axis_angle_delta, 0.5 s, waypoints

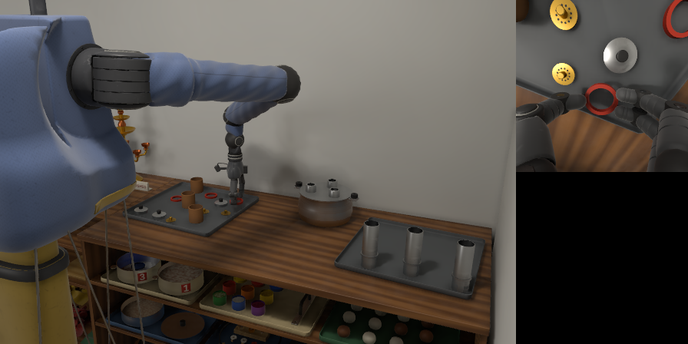R 840 -99 37, 0 0 -100, 93 36 0, 44, tips 0 -36 160, 15 30 160, -15 31 160. Base. Camera -838 -1066 823, 84 43 -32, 46 -89 -1

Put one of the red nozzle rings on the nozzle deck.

position: 1.0 -10.5 7.8; rotation: 0.02 0.02 -1.00 8.7; gripper: 2.9; thumb: 0.0 0.5 -0.3; index: 0.0 -0.3 -0.1; middle: 0.0 -0.5 -0.1
base: 0.0 0.0 0.0
